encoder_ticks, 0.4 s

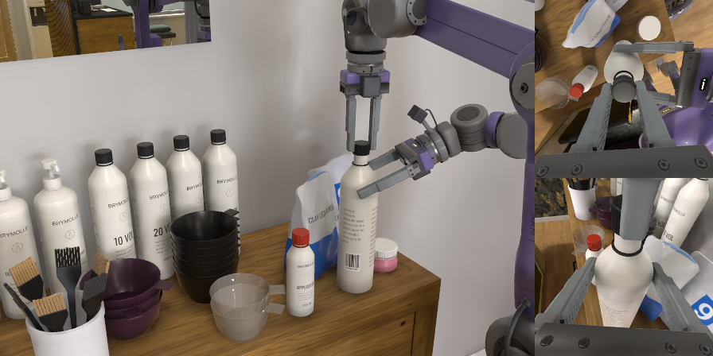R joints -16 -5 117 61 51 103, 406 116 228, 37 83 -42, 91 -41 0, 71. L joints -9 0 74 -1 83 167, 406 114 310, 0 0 -100, -38 -93 0, 30. Torso joints 304. Camera -344 776 649, 79 -48 -38, -52 -85 -2
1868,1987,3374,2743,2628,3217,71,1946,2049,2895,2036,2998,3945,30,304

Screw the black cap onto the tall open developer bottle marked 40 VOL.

1868,1986,3373,2742,2629,3217,56,1946,2046,2916,2036,2998,3945,19,304
